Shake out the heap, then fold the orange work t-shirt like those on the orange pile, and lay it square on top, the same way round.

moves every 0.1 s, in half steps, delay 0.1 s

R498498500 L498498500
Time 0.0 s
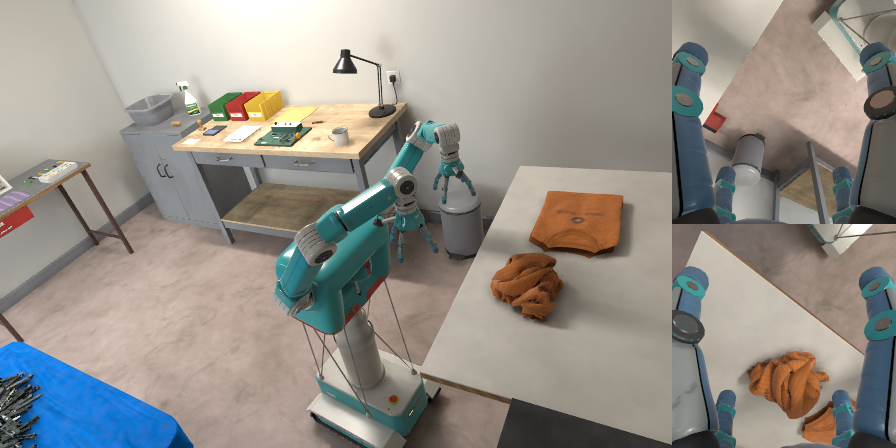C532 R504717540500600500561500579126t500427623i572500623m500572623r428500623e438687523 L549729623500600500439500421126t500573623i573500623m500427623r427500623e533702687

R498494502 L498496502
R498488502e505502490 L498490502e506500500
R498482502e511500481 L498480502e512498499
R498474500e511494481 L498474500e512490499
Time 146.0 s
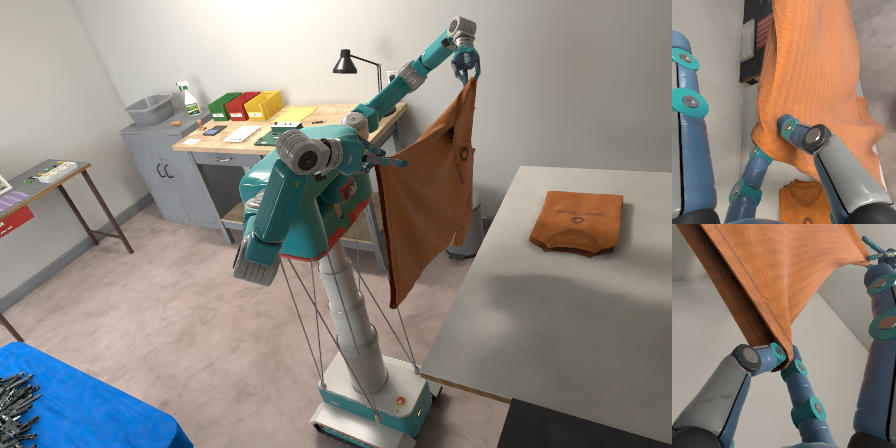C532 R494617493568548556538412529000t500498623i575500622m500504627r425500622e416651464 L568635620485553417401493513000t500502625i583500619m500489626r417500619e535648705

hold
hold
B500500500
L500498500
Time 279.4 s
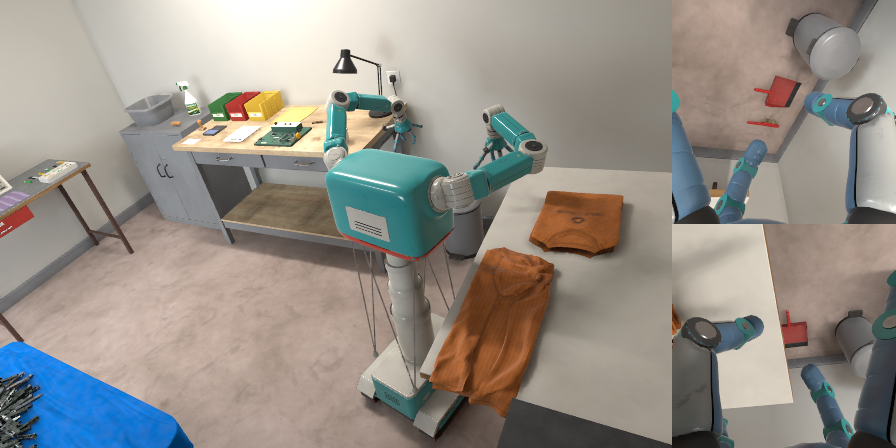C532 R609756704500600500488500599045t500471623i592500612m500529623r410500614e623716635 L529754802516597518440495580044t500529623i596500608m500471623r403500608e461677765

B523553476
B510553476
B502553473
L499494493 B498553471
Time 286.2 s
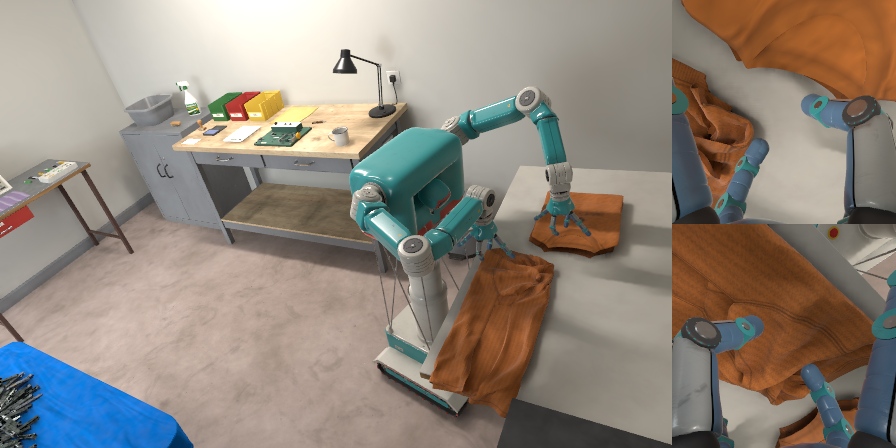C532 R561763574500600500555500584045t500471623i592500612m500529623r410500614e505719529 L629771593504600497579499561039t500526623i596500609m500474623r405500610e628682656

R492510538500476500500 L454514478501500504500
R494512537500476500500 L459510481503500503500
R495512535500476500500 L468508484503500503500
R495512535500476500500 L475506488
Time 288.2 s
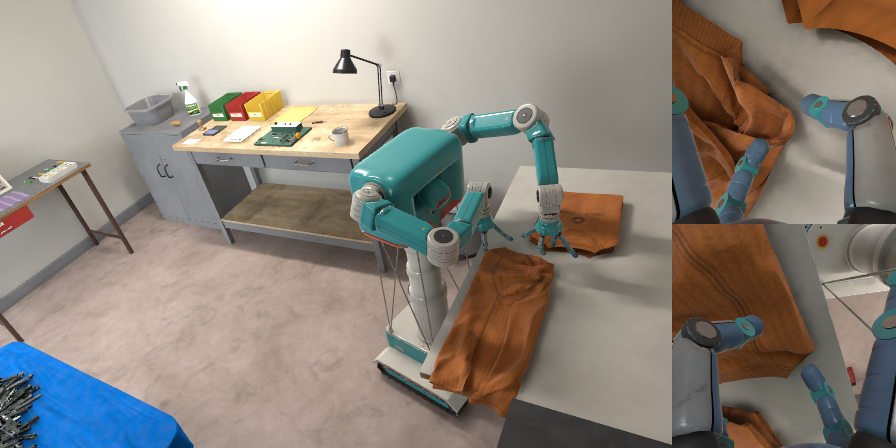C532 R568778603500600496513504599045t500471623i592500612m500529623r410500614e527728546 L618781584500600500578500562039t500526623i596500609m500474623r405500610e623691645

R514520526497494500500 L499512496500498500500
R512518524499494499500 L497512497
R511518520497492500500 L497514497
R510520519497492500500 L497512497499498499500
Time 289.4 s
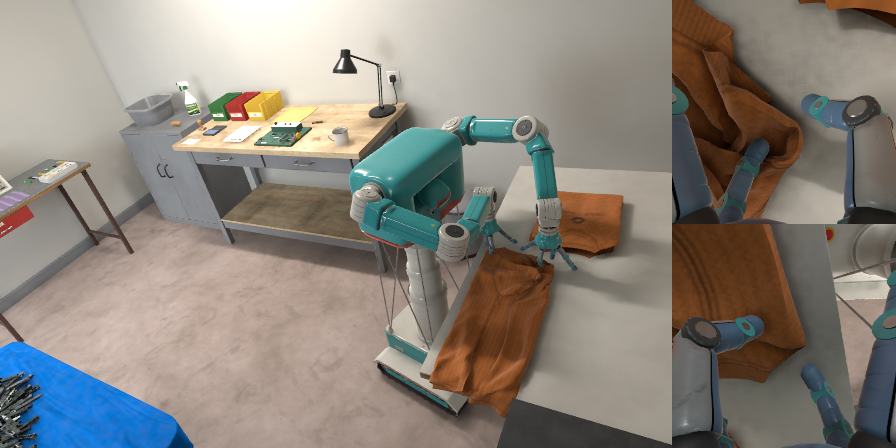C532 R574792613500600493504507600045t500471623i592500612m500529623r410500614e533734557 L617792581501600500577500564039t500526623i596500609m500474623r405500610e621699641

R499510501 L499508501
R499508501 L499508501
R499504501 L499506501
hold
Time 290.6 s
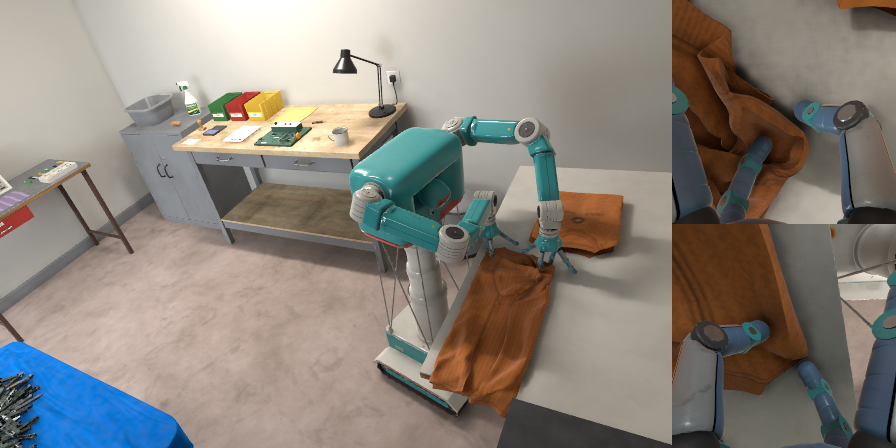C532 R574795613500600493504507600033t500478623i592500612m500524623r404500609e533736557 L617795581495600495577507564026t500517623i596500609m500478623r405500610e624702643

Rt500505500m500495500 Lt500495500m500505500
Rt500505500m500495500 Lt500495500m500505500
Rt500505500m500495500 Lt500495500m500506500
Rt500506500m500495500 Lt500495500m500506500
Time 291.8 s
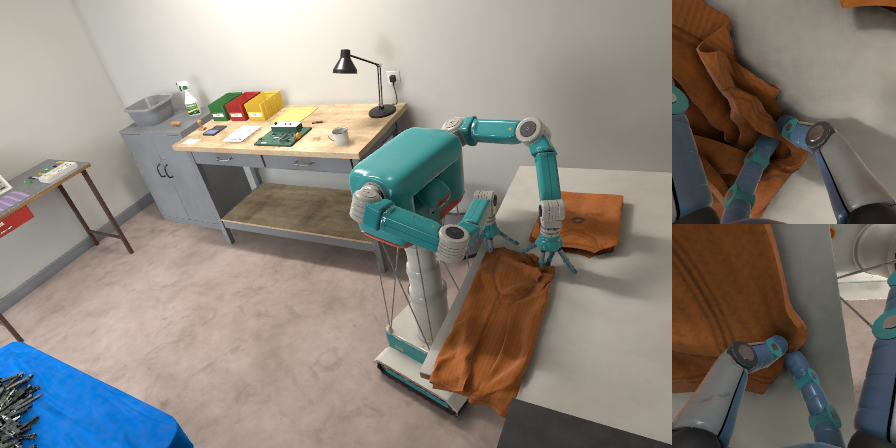C532 R574795613500600493504507600000t500496624i592500612m500510624r404500609e533736557 L616795581493600494576509564001t500501623i595500609m500487623r407500611e625702644

Rt500502499m500490501 Li493500505r504500503
Rt500505498m500490499 Li494500504m500538466r503500502
Rt500517490i502500498m500477484r501500501 Li494500504r502500501
Rt500527480i500500499m500465465r504500503 Li494500504r501500500
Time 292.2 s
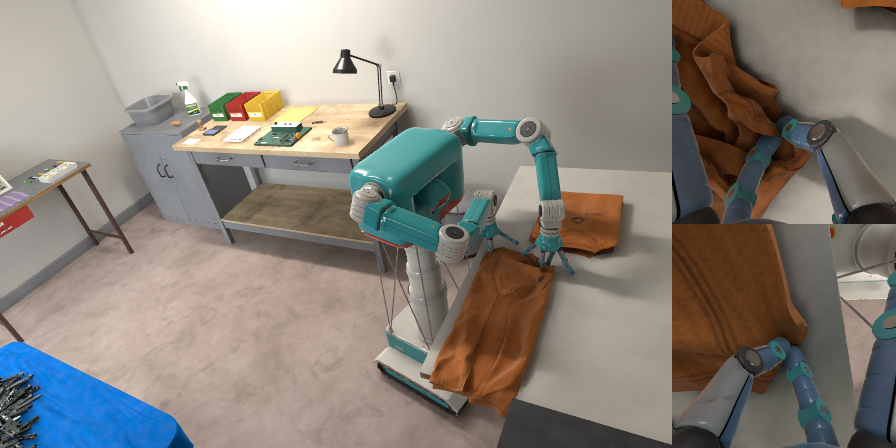C532 R574795613500600493504507600000t500497625i592500612m500506628r404500609e533736557 L616795581493600494576509564000t500501622i587500615m500488622r415500618e625702644

Rt500532471i497500502m500458450r506500505 Li494500503
R500500500t500529473i496500503m500457452r505500504 Li494500503
Rt500525476i497500502m500456453r505500504 Li494500503r497500498
Rt500525477i499500501r505500504 Li495500503
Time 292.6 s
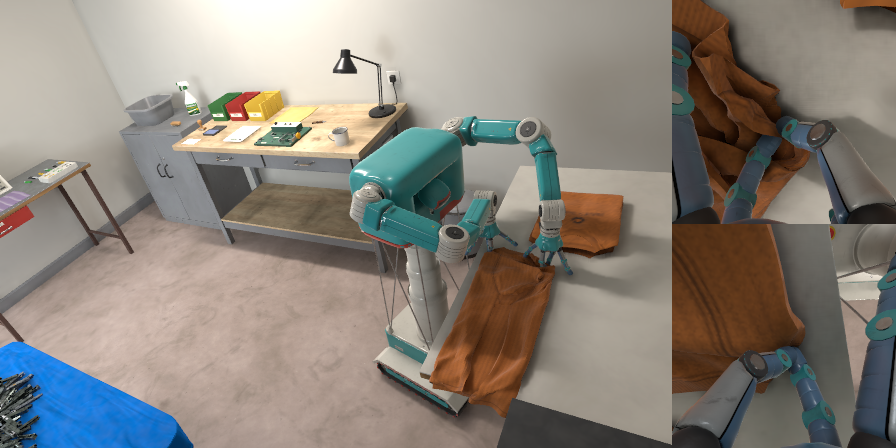C532 R574795613500600493504507600000t500504621i586500617m500508626r410500613e533736557 L616795581493600494576509564000t500501622i580500619m500488622r419500620e625702644

Rr506500504 Li496500502
Ri501500499
R499494501t500520482i501500499m500460460r501500501
R500486503t500501495i505500496m500480482r495500496
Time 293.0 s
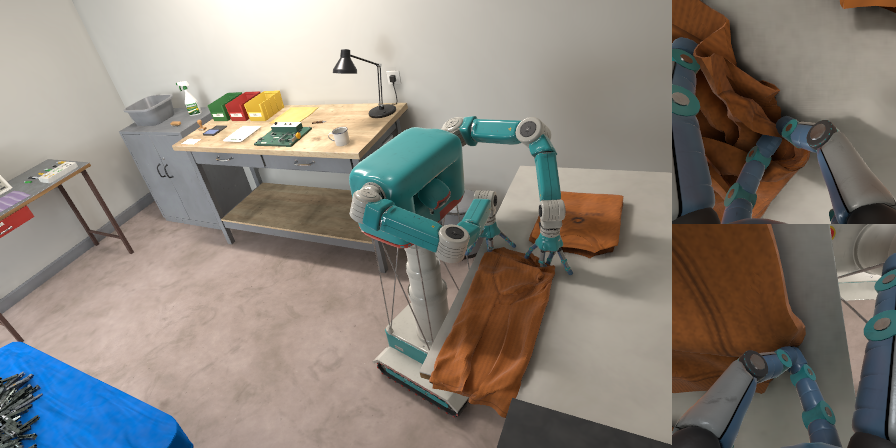C532 R574795613500600493504507600000t500504621i585500618m500508626r416500618e533736557 L616795581493600494576509564000t500501622i576500622m500488622r419500620e625702644

R501480504t500478501i510500492m500510495r492500494
R501480504t500467503m500522498
R500484503t500472504i507500494r492500493
R500486503t500484501
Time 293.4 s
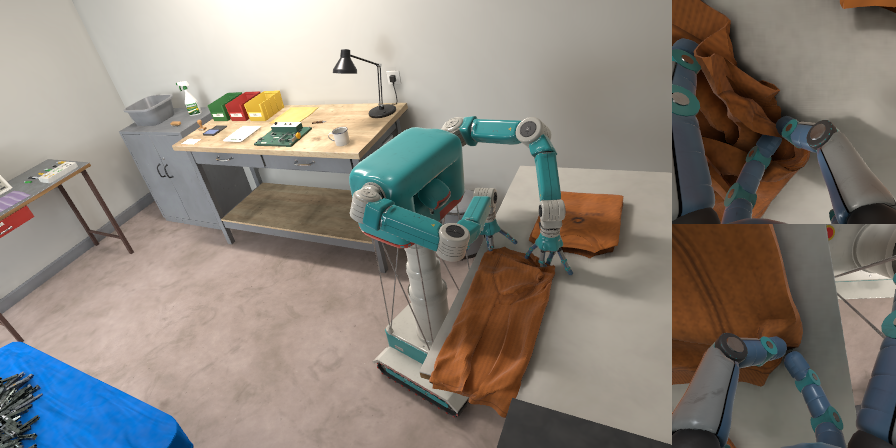C532 R574792614500600493504507600026t500480623i593500611m500519622r409500612e534734557 L616795581493600494576509564000t500501622i576500622m500488622r418500620e625702644

R500488500t500494500r496500497
R500492500503502500500
R499494499504506499500
R499496499504506499500
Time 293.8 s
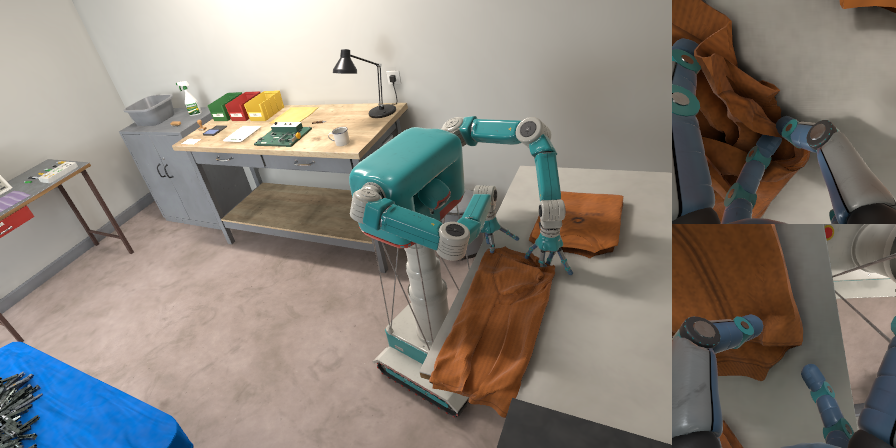C532 R574790614500600494506506600047t500470623i596500609m500530624r403500608e533734556 L616795581493600494576509564000t500501622i576500622m500488622r418500620e625702644

R500496497503506500500
R499496496503506500500
R499496496503506500500
R499496496504506499500
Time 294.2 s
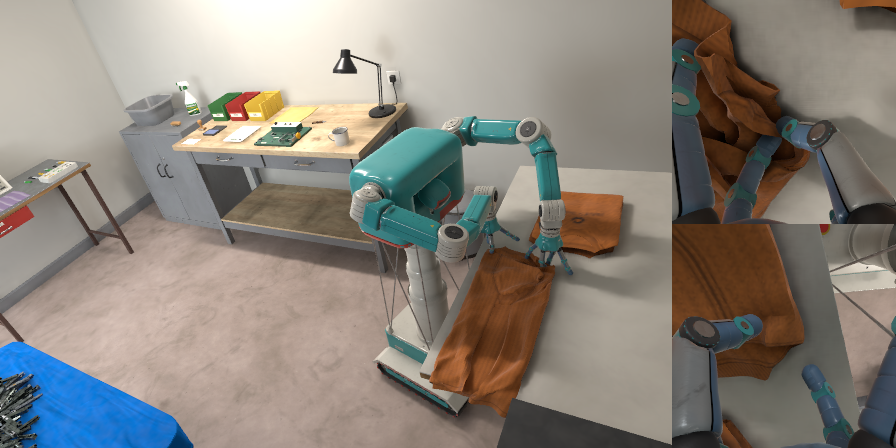C532 R574790613500600497510503599047t500470623i596500608m500530624r404500608e532734555 L616795581493600494576509564000t500501622i576500622m500488622r418500619e625702644

R500496494506506500500
R499498493
R497498494503504500500
hold
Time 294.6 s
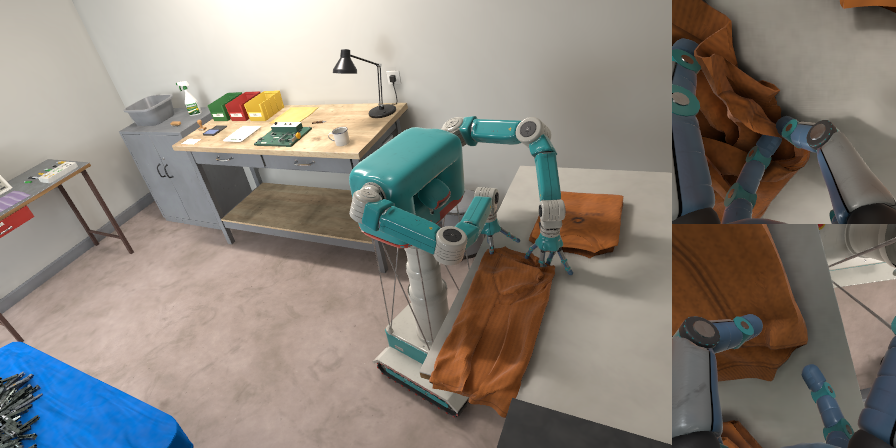C532 R574790612500600500514500599047t500470623i596500608m500530624r404500608e531735553 L616795581493600494576509564000t500501622i576500622m500488622r418500619e625702644

hold
hold
R499504501500502500500
R497510500500504500500
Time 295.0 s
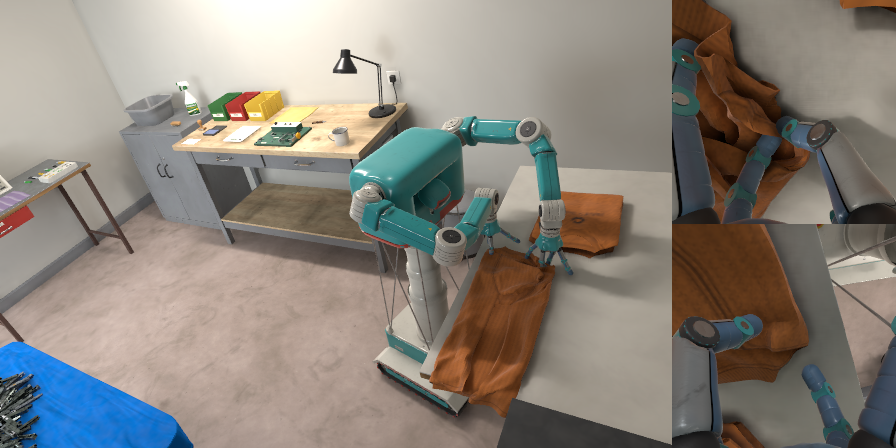C532 R574790611500600500515500599047t500470623i596500608m500530624r404500608e530735553 L616795581493600494576509564000t500501622i576500622m500488622r418500619e625702644

R497512500500506500500
R497510500500506500500
R499510501500506500500
R500508500499506499500
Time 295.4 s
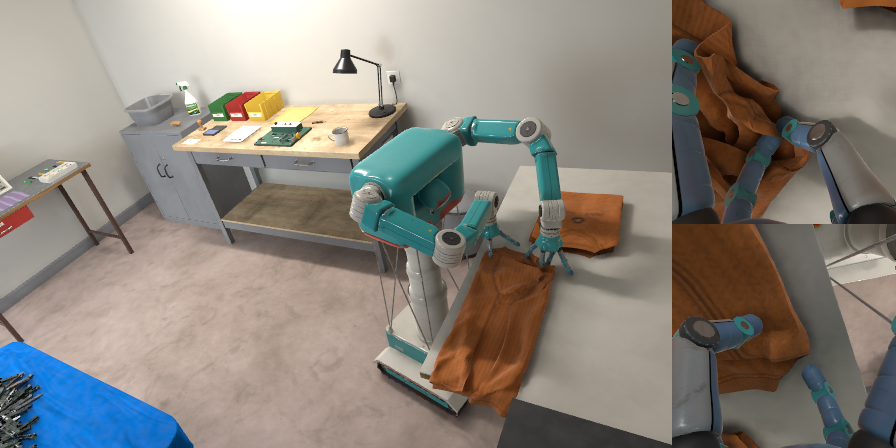C532 R573793611500600500520500598047t500470623i596500608m500530624r404500608e530737553 L616795581493600494576509564000t500501622i576500622m500488622r418500619e625702644

R499508499
R496508499500502500500
R497508497
R499506499
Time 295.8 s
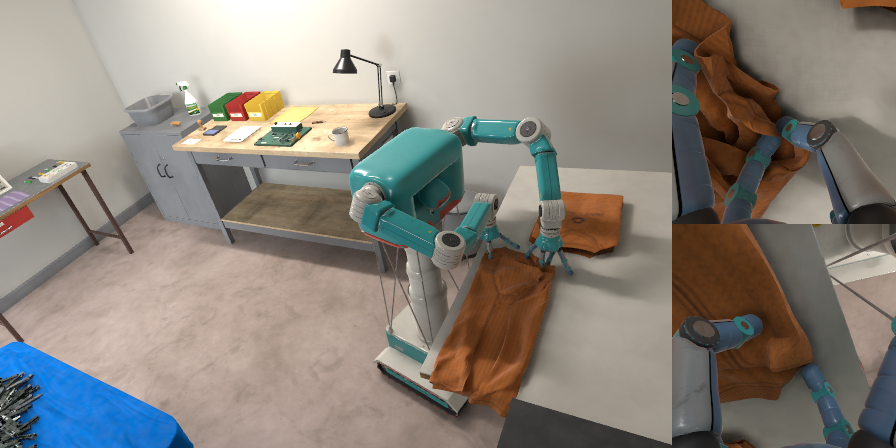C532 R573795611500600500522500598047t500470623i596500608m500530624r404500608e529738553 L616795581493600494576509564000t500501622i576500622m500488622r417500619e625702644

hold
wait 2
Rt500504500m500494499
hold
Rt500504501m500494500
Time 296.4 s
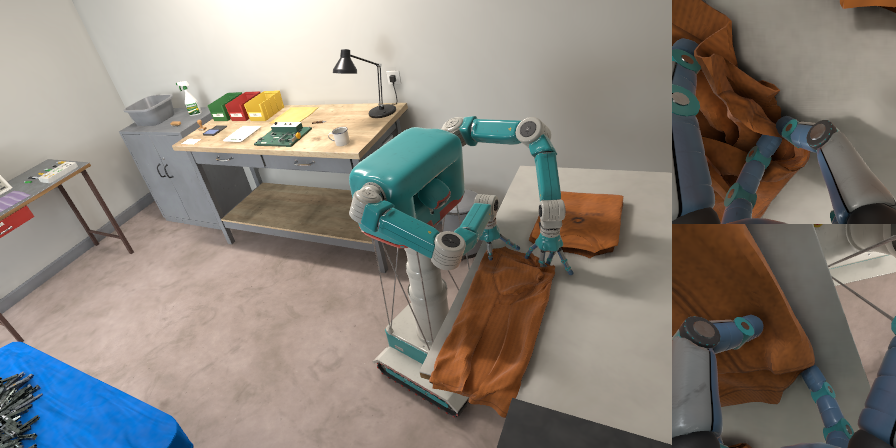C532 R573796611500600500522500598045t500471623i596500608m500529623r404500608e529739553 L616795581493600494576509564000t500501622i576500622m500488622r417500619e625702644

Rt500504500m500495500
Rt500505500m500495500
Rt500506500m500495500
Rt500505500m500495500
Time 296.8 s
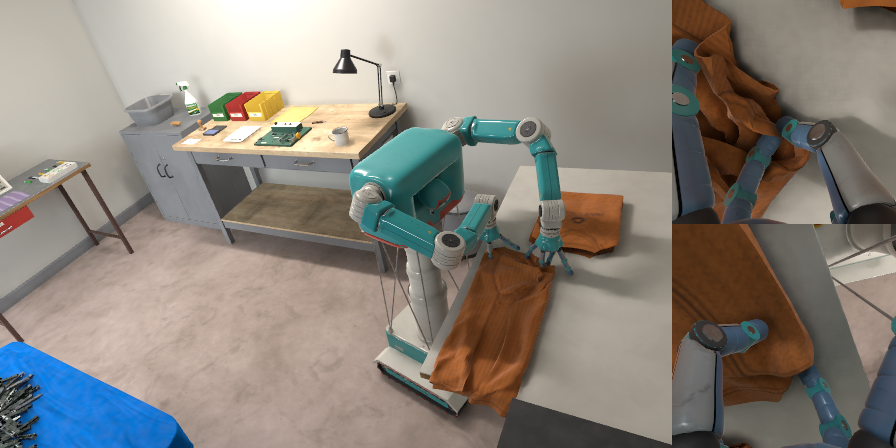C532 R573796611500600500522500598033t500476623i596500608m500522623r404500608e529738553 L616795581493600494576509564000t500501622i576500622m500488622r417500619e625702644

Rt500505500m500495500
Rt500506500m500495500
Rt500506500m500495500
Rt500506500m500494500
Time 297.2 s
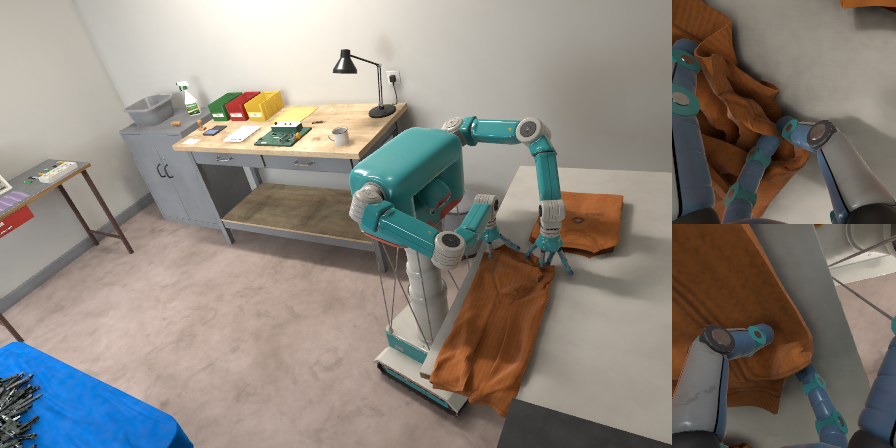C532 R573796611500600500522500598022t500482624i596500608m500517624r404500608e529738553 L616795581493600494576509564000t500501622i576500622m500488622r417500619e625702644

Rt500507499m500494499
Rt500507499m500493499
Rt500501499m500493499
hold
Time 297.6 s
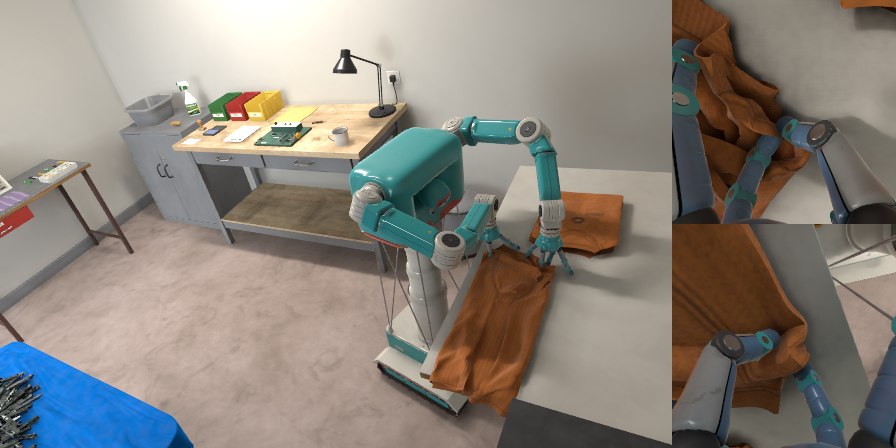C532 R573795611500600500522500598010t500488624i596500608m500511624r404500608e529738553 L616795581493600494576509564000t500501622i576500622m500488622r417500619e625702644

Rm500494499
Rm500494500
Rm500493500
Rm500492501
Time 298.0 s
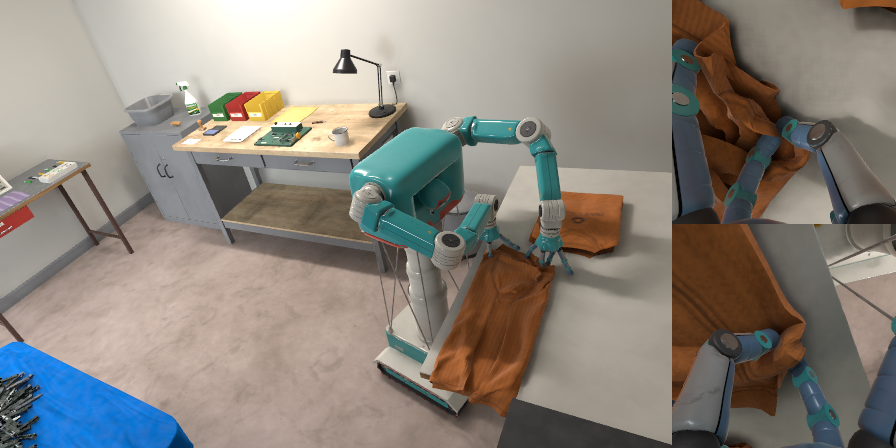C532 R573795611500600500522500598008t500486623i596500608m500507625r404500608e529738553 L616795581493600494576509564000t500501622i576500622m500488622r417500619e625702644

Rm500491500
Rt500513494i499500502m500481486r501500501
Rt500524485i497500503m500467468r504500503
Rt500530477i495500504m500462455r506500505
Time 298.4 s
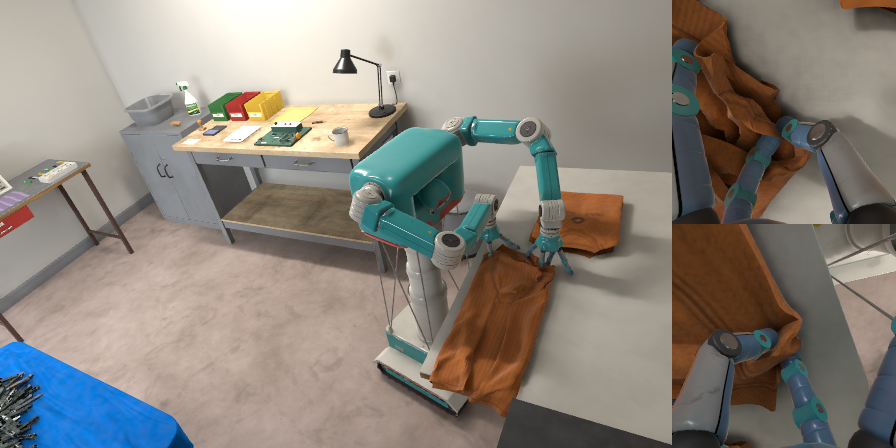C532 R573795611500600500522500598000t500487623i596500609m500500625r404500609e529738553 L616795581493600494576509564000t500501622i576500622m500488622r417500619e625702644

Rt500528478i495500504m500462457r505500504
Rt500527479i495500504m500462458r505500504
Ri495500504r505500504
Ri494500504r506500504
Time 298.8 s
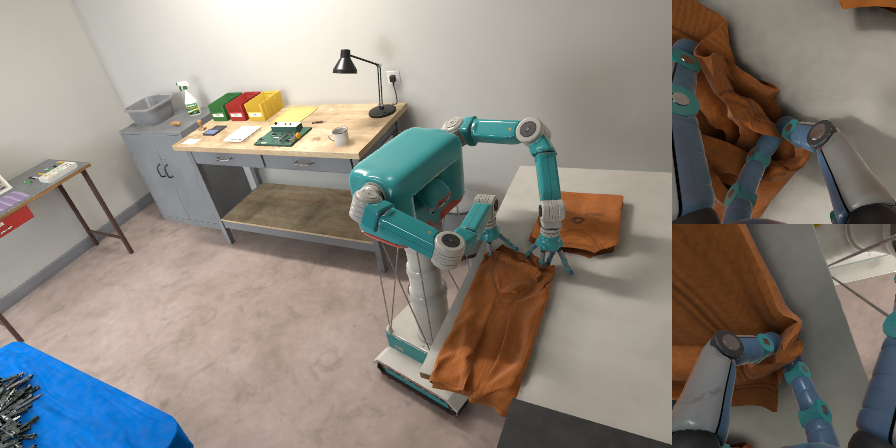C532 R573795611500600500522500598000t500488622i590500614m500501624r411500614e529738553 L616795581493600494576509564000t500501622i576500622m500488622r417500619e625702644

Ri494500504r505500504
Ri494500504
Ri494500503r503500502
Ri495500503r501500501
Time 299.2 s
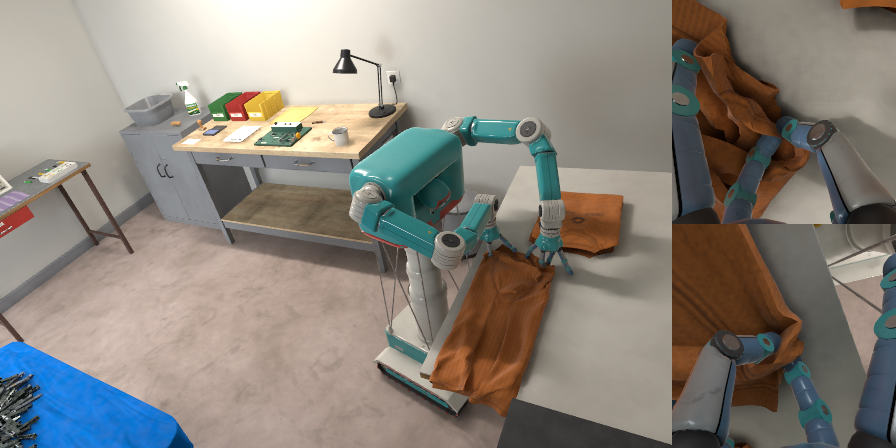C532 R573795611500600500522500598000t500489622i583500618m500501624r416500618e529738553 L616795581493600494576509564000t500501622i576500622m500488622r417500619e625702644

Ri496500502
Ri496500502
Ri497500501r499500499
hold
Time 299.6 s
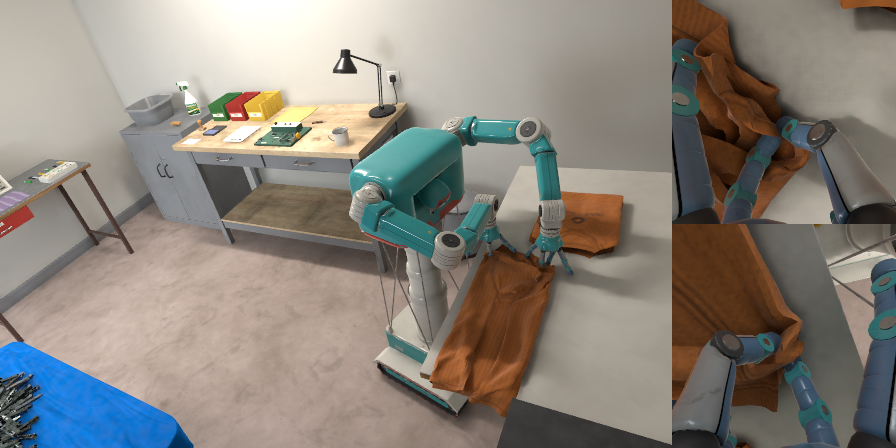C532 R573795611500600500522500598000t500489622i578500621m500501624r416500618e529738553 L616795581493600494576509564000t500501622i576500622m500488622r417500619e625702644

Ri498500501
Rr502500501
Rr504500502
hold
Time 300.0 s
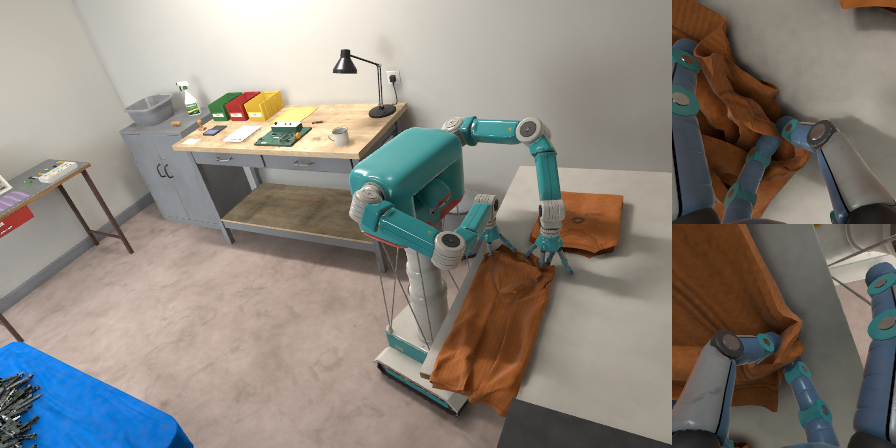C532 R573795611500600500522500598000t500489622i576500622m500501624r417500618e529738553 L616795581493600494576509564000t500501622i576500622m500488622r417500619e625702644

Rr504500502
Rr504500502
hold
Rr503500501
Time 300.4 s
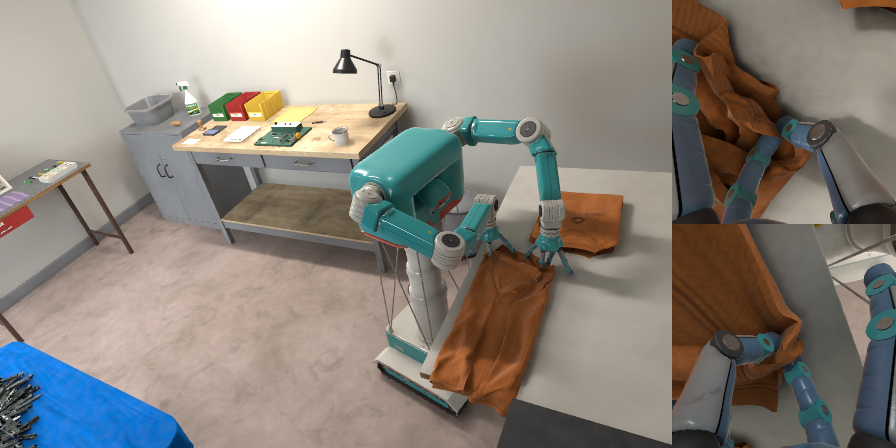C532 R573795611500600500522500598000t500489622i575500622m500501624r422500621e529738553 L616795581493600494576509564000t500501622i576500622m500488622r417500619e625702644

hold
Rr502500501
R499498501 L501496501
R499490501 L504490504
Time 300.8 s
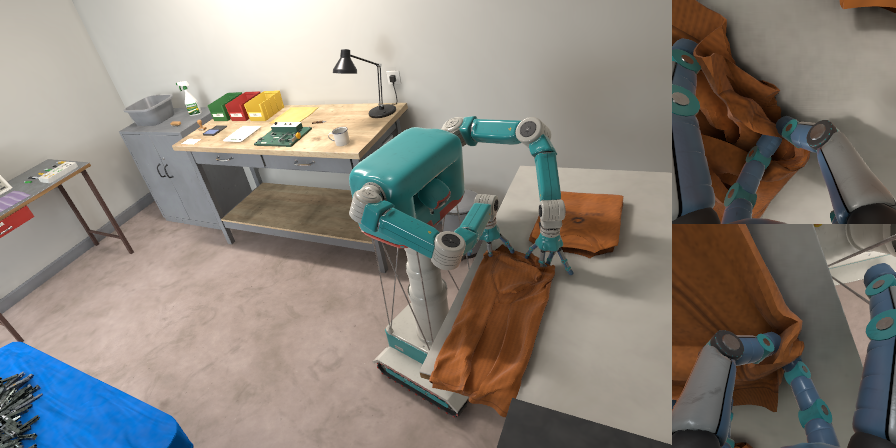C532 R573795611500600500522500598000t500489622i575500622m500501624r424500622e529738553 L616795581493600494576509564000t500501622i576500622m500488622r417500619e625702644

R500484503 L507484504
R500482503 L507480502
R500480503 L507478502
R501480504 L508478503
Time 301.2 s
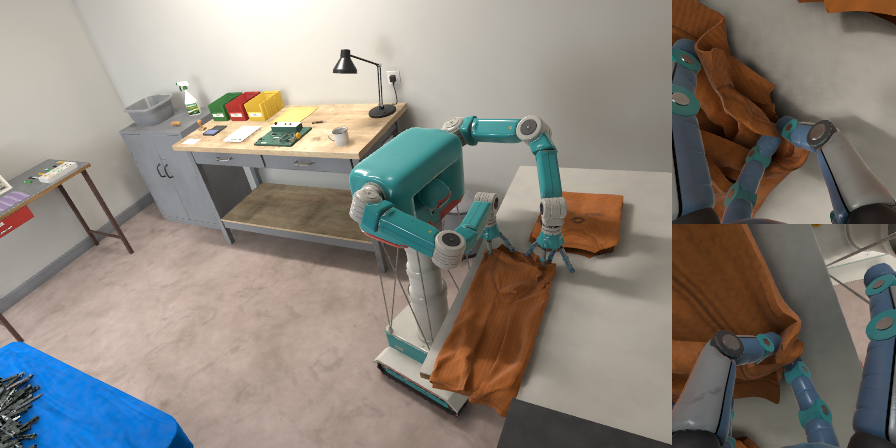C532 R573793611500600500522500598000t500489622i575500622m500501624r425500622e529737553 L618792582493600494576509564000t500501622i576500622m500488622r417500619e625700645

R501480504 L508478503500502497500
R500478506 L508476503501502496500
R501478504500502500500 L511476503501502496500
R503478506500504500500 L513478504501502496500
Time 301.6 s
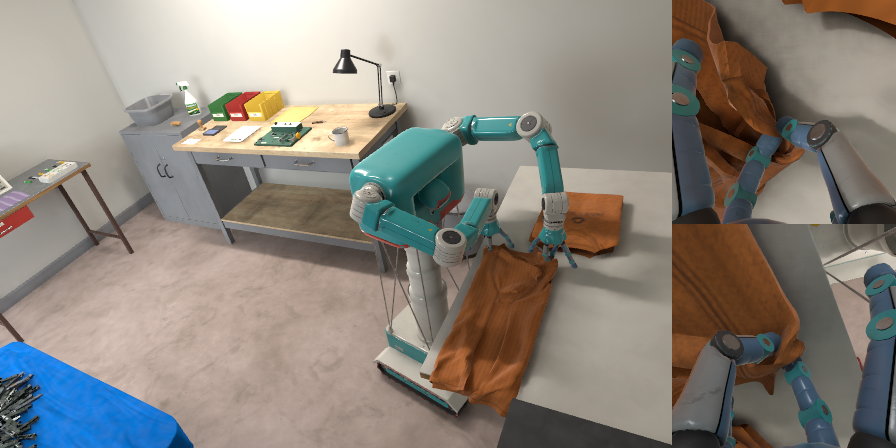C532 R574789612500600500522500598000t500489622i575500622m500501624r425500622e531735553 L620788582495600495577507563000t500501622i576500622m500488622r417500619e626697646

R504476507 L513478504503502494500
R503476509500502500500 L513478504503502494500
R503476509500504500500 L514478503502502493500
R504476507 L514476506
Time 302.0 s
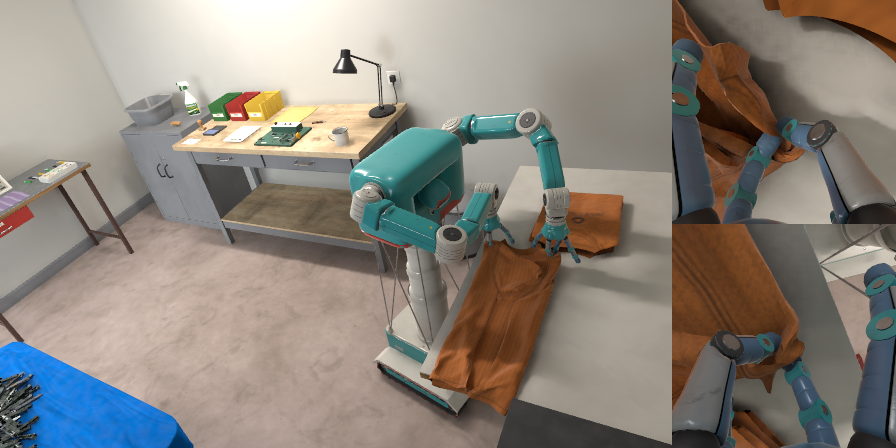C532 R574784613500600500524500597000t500489622i575500622m500501624r425500622e532733554 L623783583499600497578503562000t500501622i576500622m500488622r417500619e625694647

R504474507500502500500 L513474507501502496500
R504474507500502500500 L510476507503502494500
R504474507501504499500 L508476509502502493500
R504472507503504497500 L506474509
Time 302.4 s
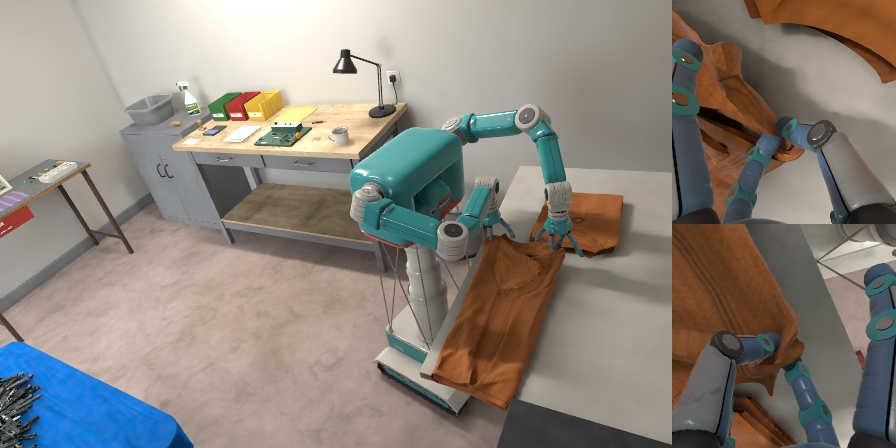C532 R576779614500600500526500597000t500489622i575500622m500501624r425500622e534730555 L626779584503600498579499561000t500501622i576500622m500488622r417500619e625690648

R503472509506504497500 L507472510499500496500
R504472510506504497500 L506472511499500496500
R506470509506504497500 L504472510496500496500
R506470509506502497500 L504472510496500496500
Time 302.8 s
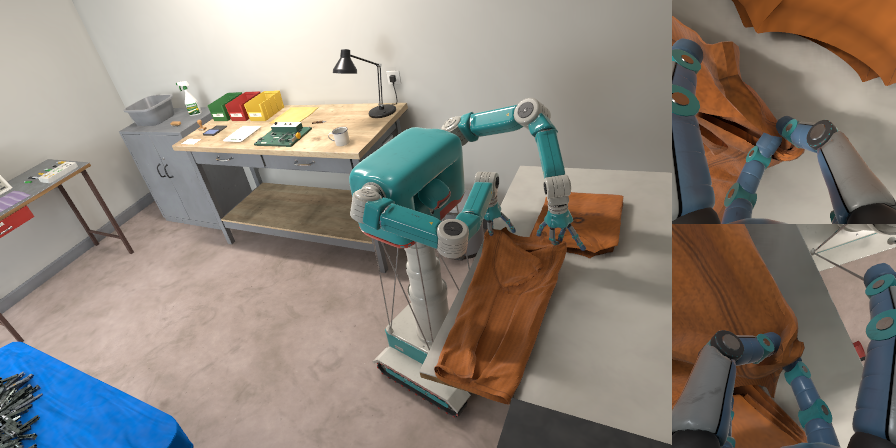C532 R577774616502600504529495596000t500489622i575500622m500501624r425500622e534728555 L628773586506600497579497561000t500501623i576500622m500488622r417500619e626685651

R506470509507502496500 L507470510499500496500
R506470509507504496500 L507470510499500496500e496472513
R504476507 L504474510
R501486504501502499500 L500486506499500499500
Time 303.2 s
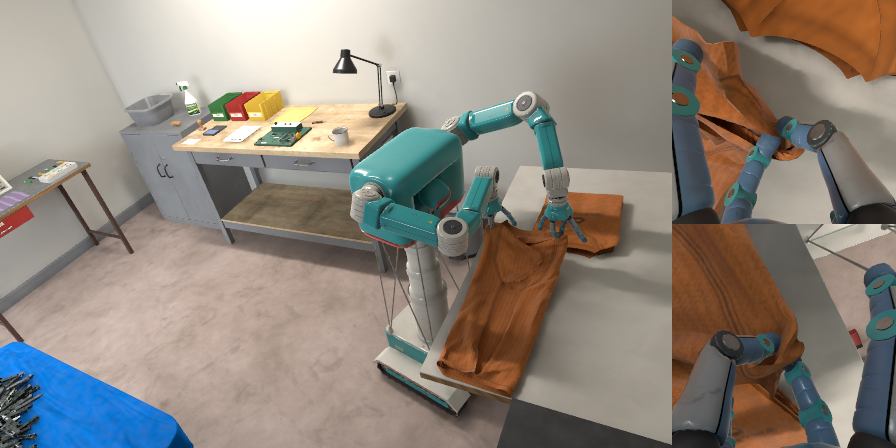C532 R578768617505600509531490595000t500489622i575500622m500501624r425500622e534727554 L629768588509600495579496561000t500501622i576500622m500488622r417500619e626681653

R500494503
hold
hold
hold
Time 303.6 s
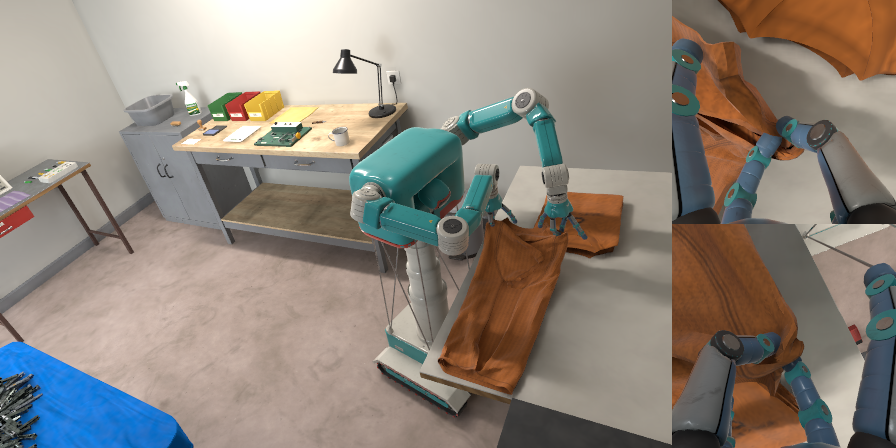C532 R579767618505599509531490594000t500489622i575500622m500501624r425500622e534726554 L629767588509599495579496561000t500501622i576500622m500488622r417500619e625679654

hold
hold
R499496501 L499496501
R500494503 L500492503
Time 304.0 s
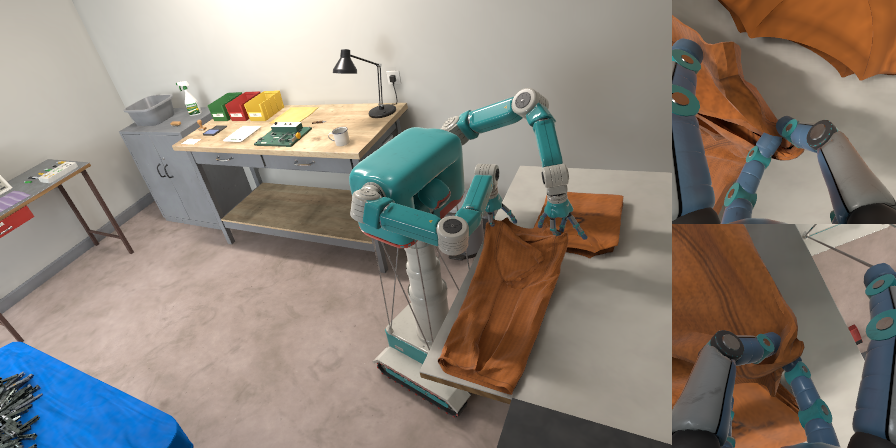C532 R579767618505599509531490594000t500489622i575500622m500501624r425500622e534726554 L629767588509599495579496561000t500501622i576500622m500488622r417500619e625679654

R500488506501500499500 L501488504499498499500
R500484506501502499500 L500484506
R501480507503502497500 L501480507499498496500
R503478509503502497500 L503476509499498496500
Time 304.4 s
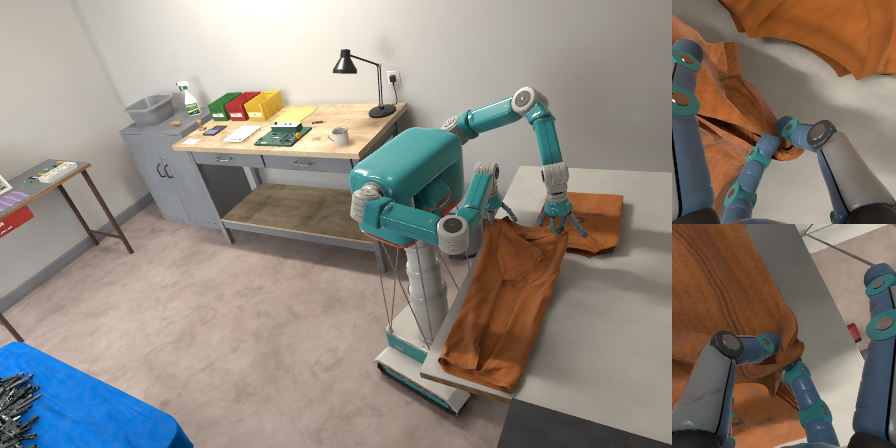C532 R579765618506599510532489594000t500489622i575500622m500501624r425500622e535725555 L630765589510599494578496562000t500501622i576500622m500488622r417500619e625677655

R503474509504504496500 L504472510499498496500
R504470510506504497500 L506470511499496496500
R504468510506504497500 L506468511496496496500
R504464513504504496500 L506464511496496496500
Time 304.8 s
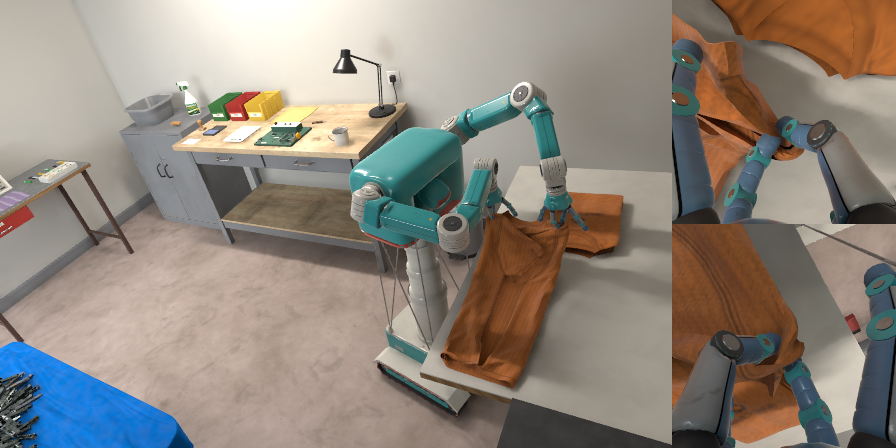C532 R580759620509599513534484593000t500489622i575500622m500501624r425500622e535723555 L631759591513599493577494564000t500501622i576500622m500488622r417500619e625672658

R505462514506504494500 L504462513497496494500
R505462514507506496500 L505460514496496493500
R505458514507506496500 L505458514496494493500
R505458514506504494500 L508458514497494494500
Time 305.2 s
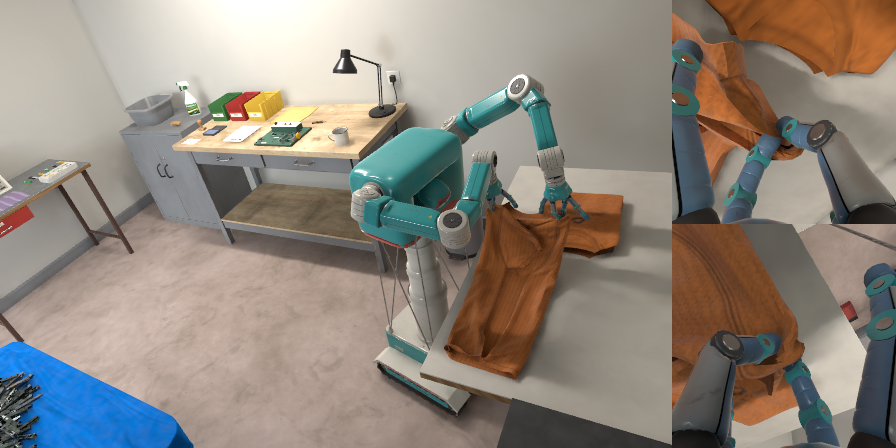C532 R582752623513598517537479591000t500489622i575500622m500501624r425500622e536720556 L632752593518598490574493567000t500501622i576500622m500488622r417500619e624666663

R505458514506504494500 L508456514497496494500
R505458514507506496500 L505458514496496493500
R505458514507506496500 L505458514496494493500
R505460514507504496500 L505458514497494494500
